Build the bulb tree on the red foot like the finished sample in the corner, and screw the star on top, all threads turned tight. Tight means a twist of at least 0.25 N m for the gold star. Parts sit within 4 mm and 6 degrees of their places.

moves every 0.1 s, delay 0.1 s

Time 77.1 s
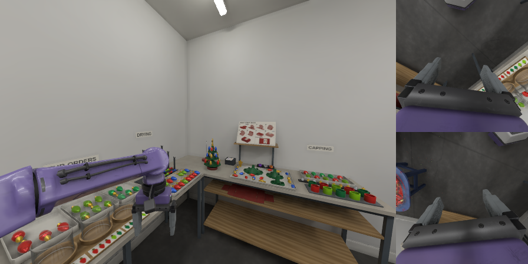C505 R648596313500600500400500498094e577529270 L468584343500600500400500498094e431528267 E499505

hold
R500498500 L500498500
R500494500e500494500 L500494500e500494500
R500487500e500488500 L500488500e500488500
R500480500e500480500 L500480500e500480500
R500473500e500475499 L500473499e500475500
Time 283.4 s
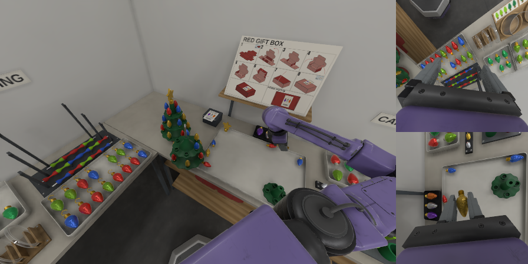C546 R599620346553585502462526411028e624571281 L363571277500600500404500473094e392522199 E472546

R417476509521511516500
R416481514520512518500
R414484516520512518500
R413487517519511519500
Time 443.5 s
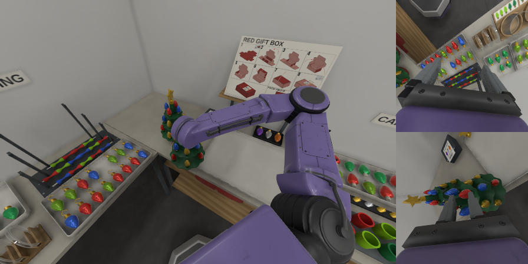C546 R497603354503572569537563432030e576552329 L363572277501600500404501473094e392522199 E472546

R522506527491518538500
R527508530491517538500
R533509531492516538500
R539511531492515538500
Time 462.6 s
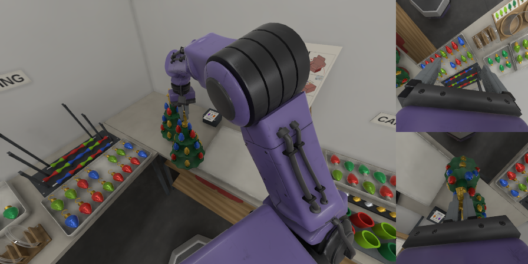C546 R486592363501600498404500471012e517515290 L363571277501600500404501473094e392522199 E472546

hold
R500507499500504500500
R500507499500509500500
R500506499499513500500e500500500
R500507499499514500500
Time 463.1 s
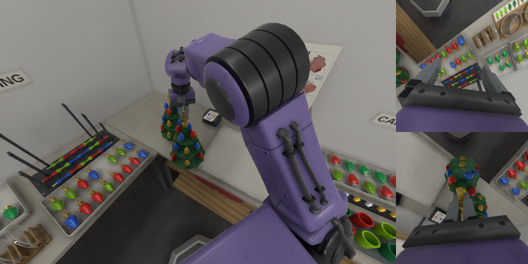C546 R486592363501600499403500477012e517515289 L363571277501600500404501473094e392522199 E472546

R500507499499513500500
R500506499499511500500
R500506499499508500500
hold
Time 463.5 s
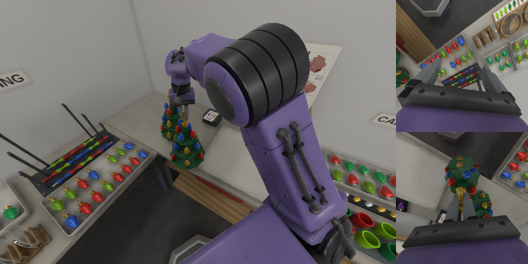C546 R486592363500600498401500489012e517515289 L363571277501600500404501473094e392522199 E472546

hold
hold
hold
R500506500e503500504
R500506501500500500518e506499506
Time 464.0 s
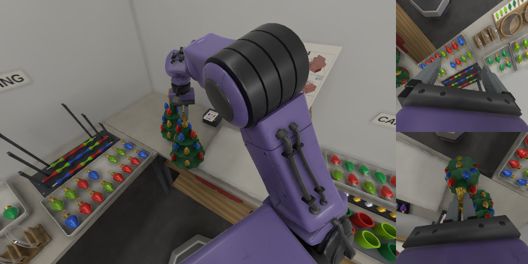C546 R486592363500600498400500491012e517515289 L363571277501600500404501473094e392522199 E472546

R500503501e508498506
R500500502500497500540e512496507
R500495501500479500540e521493512
R500495500500457500525
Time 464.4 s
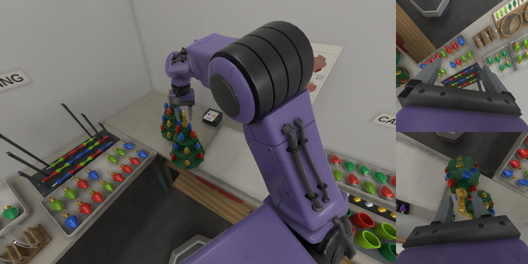C546 R486593363501600498401500490070e520514291 L363571277501600500404501473094e393522199 E472546

R500497499500439500500
R500499500500430500500
R500500501500427500500
R500500501500426500500
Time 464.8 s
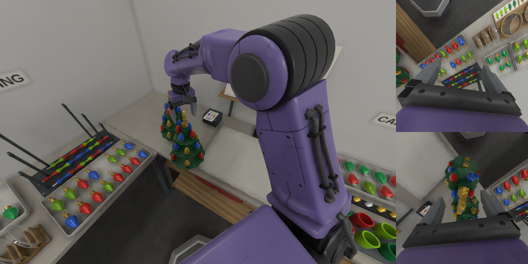C546 R486592363502600499424500435084e528513296 L363571277501600500404501473094e392522199 E472546

R500500500500426500500
R500500500500426500500
R500500500500426500500
R500500500500426500500
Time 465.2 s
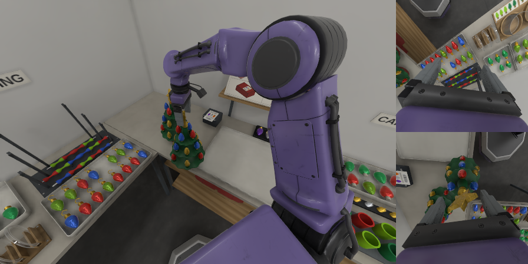C546 R486592363502600500482500402084e534513300 L363571277501600500404501473094e392522199 E472546

R500500501500426500500
R500500501500426500500
R500500500500426500500
R500500500500426500460
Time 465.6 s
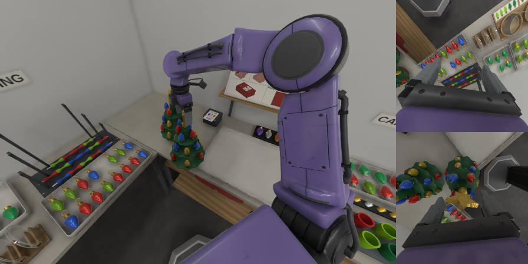C546 R486592363502600501564500423084e544515307 L363571277501600500404501473094e392522199 E472546

R500499500500426501460
R500500500500429500460
R500499500500447501460
R500500500500469500477
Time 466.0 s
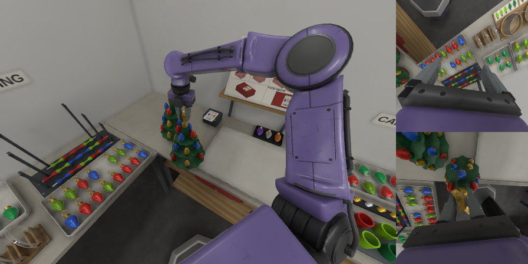C546 R486592363500600502599500490013e552520313 L363571277501600500404501473094e392522199 E472546

hold
hold
hold
hold
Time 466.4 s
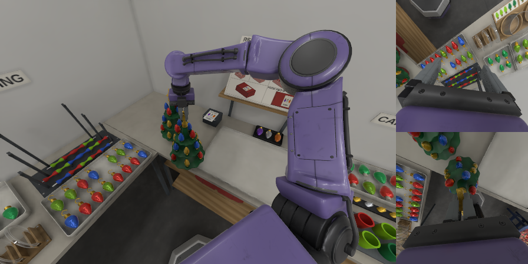C546 R486592364500600502600500508012e552520314 L363571277501600500404501473094e392522199 E472546

hold
hold
hold
R500501500
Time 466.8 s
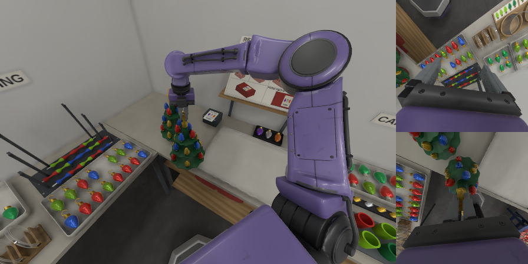C546 R486592364500600502600500508012e552520314 L363571277501600500404501473094e392522199 E472546

R500503500
R501506500500513500500
R501508500500534500500
R501508500500554500500
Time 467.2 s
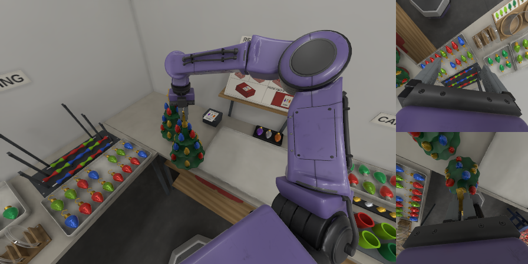C546 R486592364500600502600500503012e551520313 L363571277500600500404500473094e392522199 E472546

R501507500500567500500
R501506500500572500500
R500506500499574500500
R500506500499574500500
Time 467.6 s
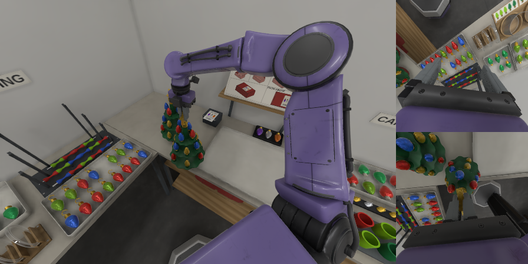C546 R486592364501600502586500449012e547516309 L363571277500600500404500473094e392522199 E472546

R500506500499575500500
R500506501499575500500
R499506501499575500500
R499506501499575500500
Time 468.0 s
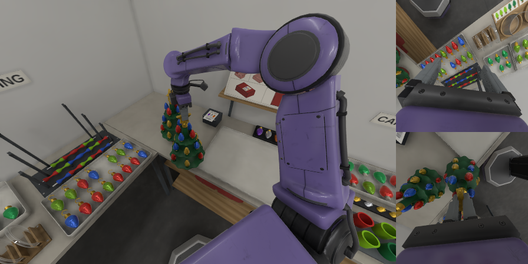C546 R486592364502600500516500401012e536513302 L363571277500600500404500473094e392522200 E472546

R499505501499575500500
R499505501500575500500
R499506502500575500500
R499506502500575500500
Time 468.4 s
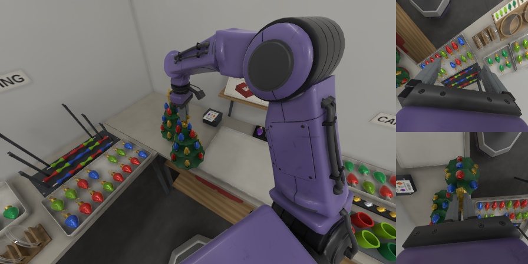C546 R486592363502600499442500418012e529513297 L363571277500600500404500473094e392522200 E472546

R500506502500575500500
R500505501499575500500
R500506502499575500500
R500506502499575500500
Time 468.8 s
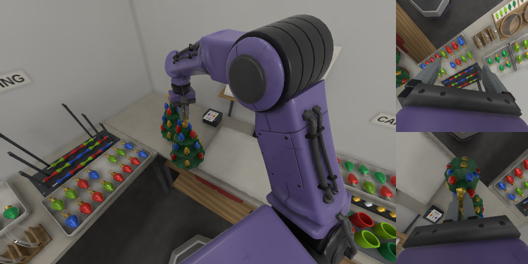C546 R486592363500600498402500483012e522513293 L363571277501600500404501473094e392522200 E472546

R500506501499575500500
R500506501499575500500
R501506502499575501500e489504493
R501506501499575501500e494502495
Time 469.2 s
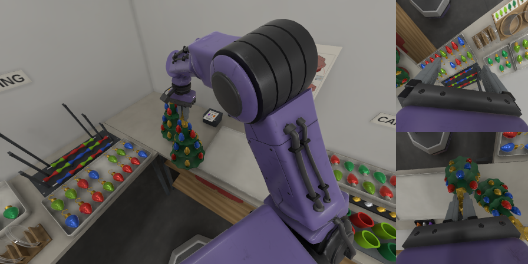C546 R486592363499600498418500557012e517515289 L363571277501600500404501473094e392522200 E472546

R501506501499575501500e498501497
R501506501499562501500
R501506501500541501500
hold
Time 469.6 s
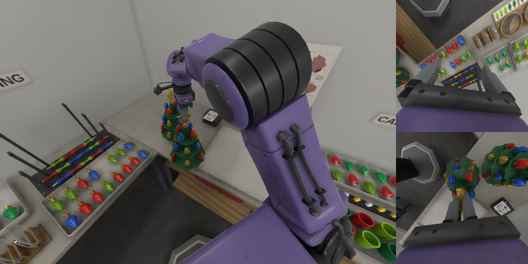C546 R486592363498600500476500597012e516515288 L363571277501600500404501473094e393522199 E472546

hold
hold
hold
hold
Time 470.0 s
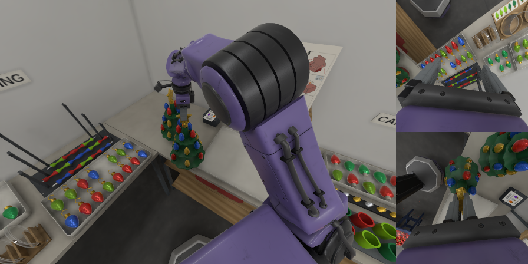C546 R486592363498600500487500599012e516515288 L363571277501600500404501473094e393522199 E472546

R501506501e505498504
R500505501500500501518e507497505
R501502502e509496506
R501496502500496501540e513494506
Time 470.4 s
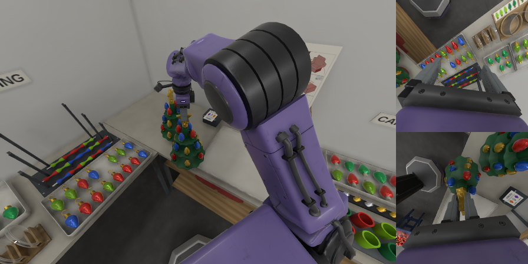C546 R486593363498600500487500599030e517515289 L363571277501600500404501473094e393522199 E472546

R501493501500477501540e524492512
R500495499500454500525e529492517
R500497499500436500500e530494519
R501499500500426500500
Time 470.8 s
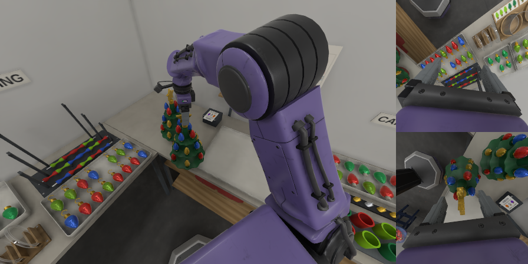C546 R486592363498600499462500593084e524513293 L363571277501600500404501473094e393522199 E472546

R501500500500422500500
R501500500500421500500
R500500500500421500500
R500500500500421500500
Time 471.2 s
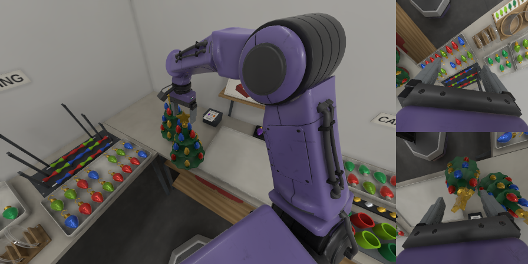C546 R486592363499600498411500546084e530512297 L363571277501600500404501473094e392522199 E472546

R500500500500421500500
R501500500500421500500
R501500500500421500500
R501500500500420500500
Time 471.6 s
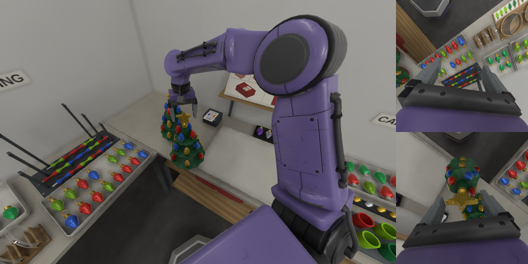C546 R486592363501600498411500455084e539514304 L363571277501600500404501473094e392522199 E472546

R501500500500420500500e526512522
R500499501500421500500
R500500501500421500500
R500500501500421500500
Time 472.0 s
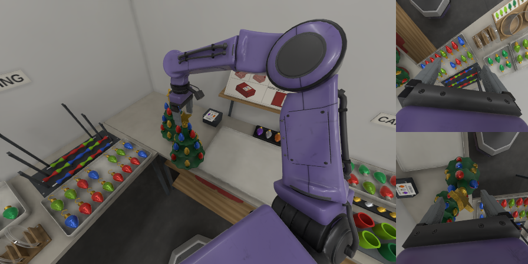C546 R486592363503600499474500403084e547518310 L363571277501600500404501473094e392522199 E472546

R500500501500421500500
R500499501500421500500
R500499501500421500500
R500500501500421500500
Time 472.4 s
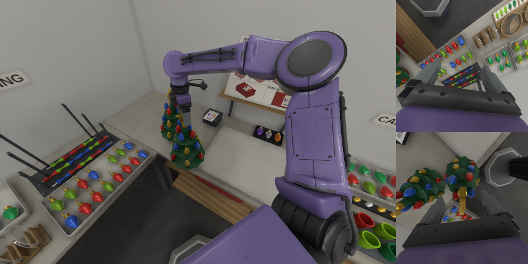C546 R486592363503600501554500416084e553523316 L363571277501600500404501473094e392522199 E472546

R500500500500421500500
R500500500500421500500
R500500500500421500500
R499500500500421501500e516526517
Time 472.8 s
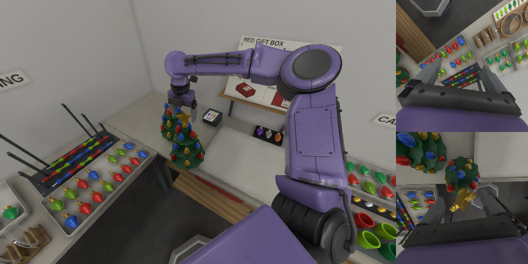C546 R486592363501600503599499484084e559529321 L363571277501600500404501473094e392522199 E472546

R500500500500420501500
R500500500500420501500
R500500500500421500500e510528514
R500500500501421500460
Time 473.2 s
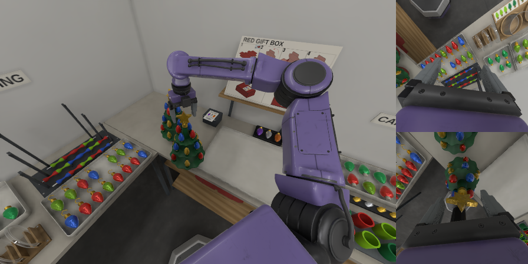C546 R486592363498600502578500563084e563537326 L363571277501600500404501473094e392522199 E472546

R500500500501421500460e505529513
R500500500500425500460
R500500500500444500460
R500500500500467500460
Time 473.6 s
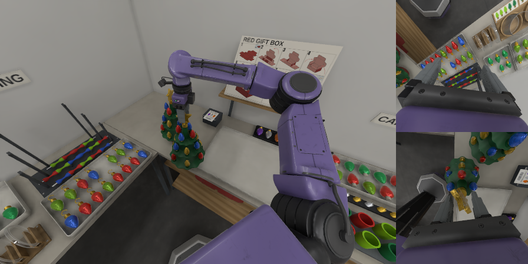C546 R486592363497600501508500600044e564545329 L363571277501600500404501473094e392522199 E472546

R500500500500485500467
hold
hold
hold
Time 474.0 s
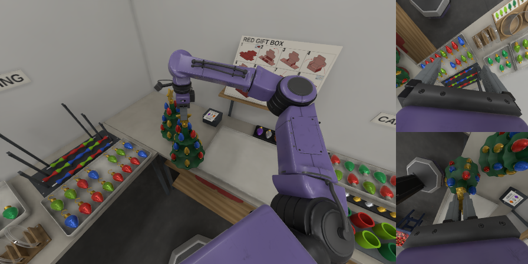C546 R486592363497600500487500599012e564546330 L363571277501600500404501473094e392522199 E472546

hold
hold
hold
hold
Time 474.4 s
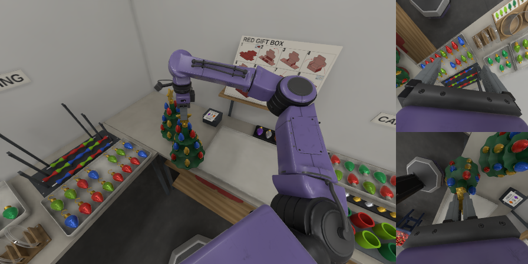C546 R486592363497600500487500599012e564546330 L363571277501600500404501473094e392522199 E472546

R500500500
R500502500
R500505499500508500500
R500507499500528500500
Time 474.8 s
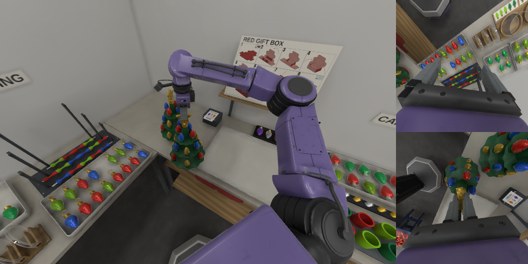C546 R486592363497600500487500599012e564546330 L363571277501600500404501473094e392522199 E472546

R500509500500550500500
R500509500499567500500
R500508500499575500500
R500507500499579500500
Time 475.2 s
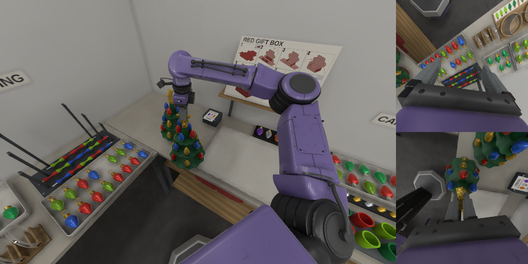C546 R486592364497600501525499597012e564542329 L363571277501600500404501473094e392522199 E472546

R500506500499580500500
R501506501499580500500
R501506500499580500500
R501507500499580500500
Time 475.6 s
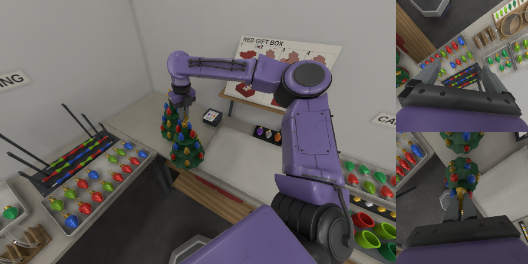C546 R486592364499600503592500539012e561532323 L363571277500600500404500473094e392522199 E472546

R501506500499580500500
R501506500499581500500
R501506500499581500500
R500506500499581500500
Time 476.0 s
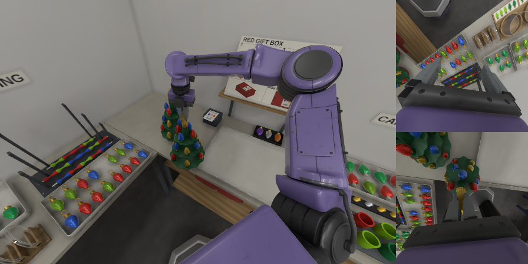C546 R486592364501600503591500459012e555524318 L363571277500600500404500473094e392522199 E472546

R500507500499580500500
R500506500499580500500
R500506500499580500500
R500506500500581500500
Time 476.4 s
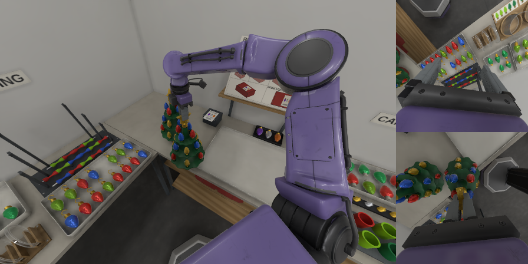C546 R486592364503600501531500405012e547518311 L363571277500600500404500473094e392522199 E472546

R500506500500581500500
R500506500500581500500
R500506500500576500500
R500506500500562500500
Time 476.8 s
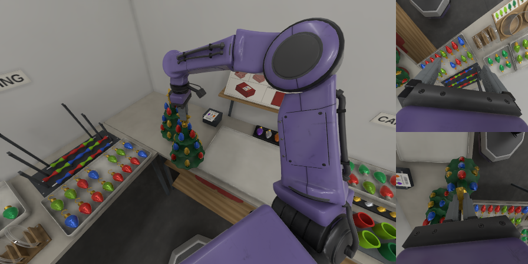C546 R486592363503600499451500413012e539514305 L363571277500600500404500473094e392522199 E472546

R500506500500547500500
R500505501500536500500
R500505501500531500500
R500506501500529500500
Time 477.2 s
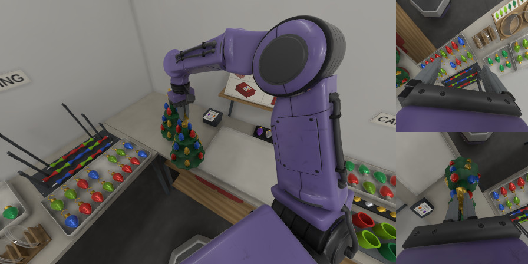C546 R486592363502600498415500447012e535513302 L363571277500600500404500473094e392522199 E472546

R500506501500532500500
R500505501500546500500
R500505501500561500500
R500505501500572500500
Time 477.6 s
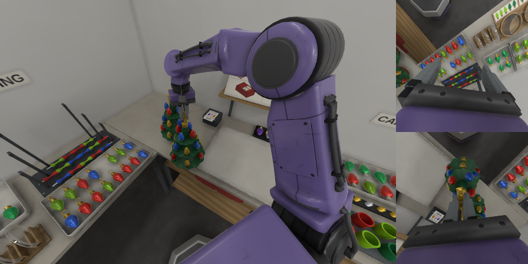C546 R486592363501600497402500482012e531513299 L363571277500600500404500473094e392522199 E472546

R500505501500577500500
R500505501500579500500
R500506501500580500500
R500506501500580500500
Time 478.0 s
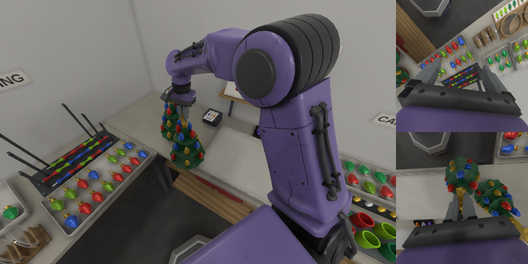C546 R486592363499600497412500547012e526513295 L363571277501600500404501473094e392522199 E472546

R500505501500574500500
R500505501499553500500
R500505501499531500500
hold
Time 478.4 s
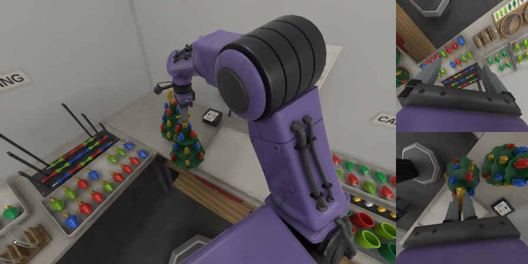C546 R486592363497600499469500595012e520514290 L363571277501600500404501473094e392522199 E472546

hold
hold
hold
hold
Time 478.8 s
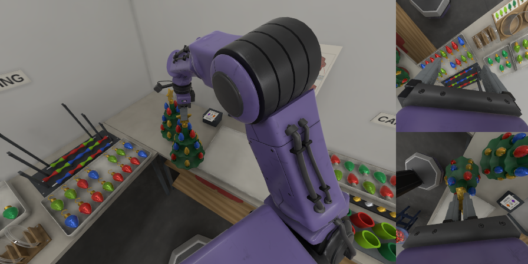C546 R486592363497600499479500598012e519514290 L363571277500600500404501473094e392522199 E472546

R501505501
R501505501500501500518e504499503
R501503501e506497504
R501501501500497500540e512496507
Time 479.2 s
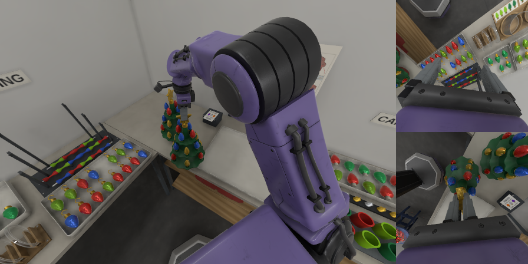C546 R486593363497600499480500598028e519514290 L363571277501600500404501473094e392522199 E472546

R501496501500478500540e523494513
R501496500500455500531e528495518
R501497499500436500500
R501499500500426500500
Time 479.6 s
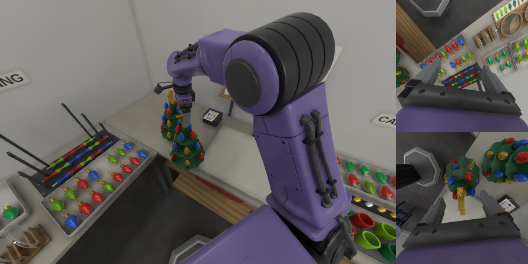C546 R486592363498600498456500590084e527512294 L363571277501600500404501473094e392522199 E472546

R501500501500422500500
R500500501500421500500
R500500500500421500500
R500500500500421500500
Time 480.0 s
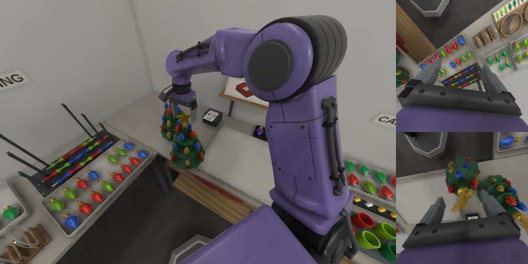C546 R486592363500600497404501529084e534513300 L363571277501600500404501473094e392522199 E472546

R501500500500421500500
R501500500500421500500
R501500500500421500500e527510522
R501500500500421500500
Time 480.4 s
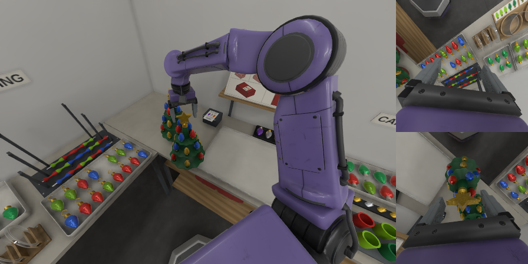C546 R486592363502600498409501458084e539514304 L363571277501600500404501473094e392522199 E472546

R500499501500421500500
R500500501500421500500
R500499501500421500500
R500500500500420500500
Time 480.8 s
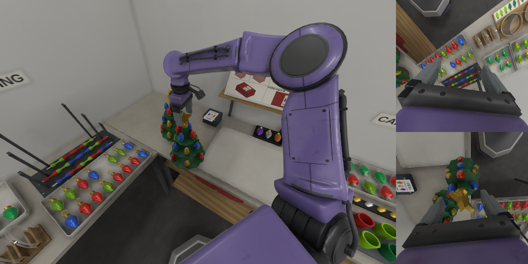C546 R486592363503600500480501402084e549519312 L363571277501600500404501473094e392522199 E472546

R500500501500420500500
R500500501500421500500
R500500501500421500500
R500500500500421500500
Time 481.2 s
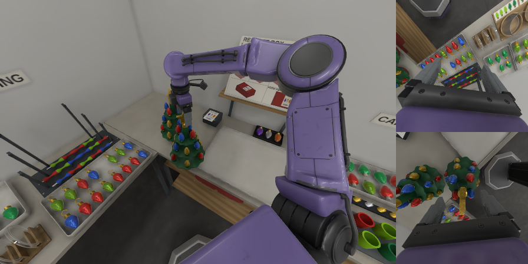C546 R486592363502600502560500420084e555524318 L363571277501600500404501473094e392522199 E472546

R500500500500421500500
R499500500500421500500e517525517
R499499500500421501500
R500500500500421501500
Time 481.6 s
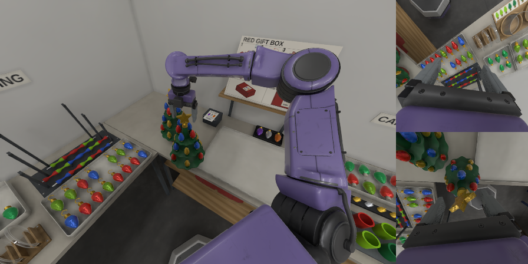C546 R486592363501600503598500480084e559529321 L363571277501600500404501473094e392522199 E472546

R500500500500421501500
R500500500501421500500e509526513
R500500500501420500500
R500500500501420500460e505530514
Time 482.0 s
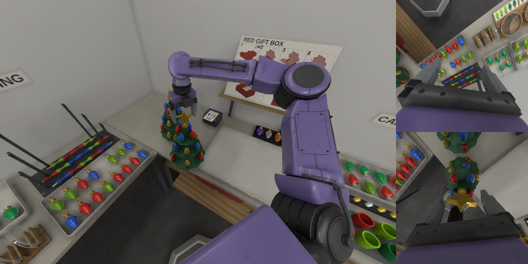C546 R486592363498600502574500568084e563539327 L363571277501600500404501473094e392522199 E472546

R500500500500421500460
R500500500500425500460
R501500500500444500460
R500500500500466500467
